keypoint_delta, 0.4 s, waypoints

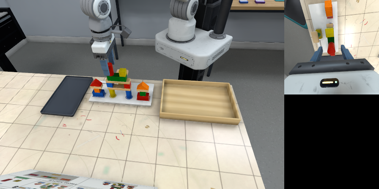R -145 392 549, 0 100 1, -14 1 -99, 62. Base. Camera 566, -3 71 71, 100 4 0

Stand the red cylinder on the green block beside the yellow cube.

R500491501503500507500499491 B500500500
